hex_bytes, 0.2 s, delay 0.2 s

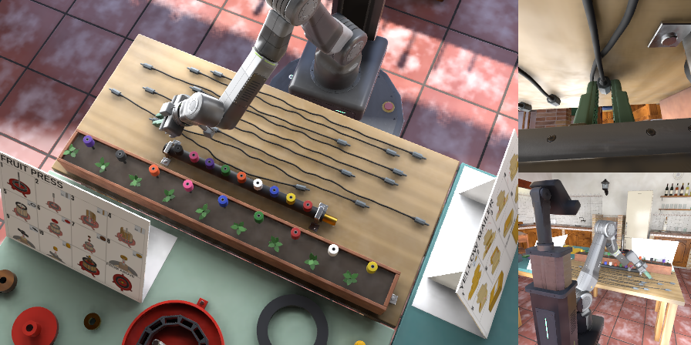R -335 1500 780, -67 71 24, -33 0 -94, 15. Base. Camera 1519, -3 92 38, 100 3 0

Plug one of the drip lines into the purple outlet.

7988087778118C392EFFF800800800
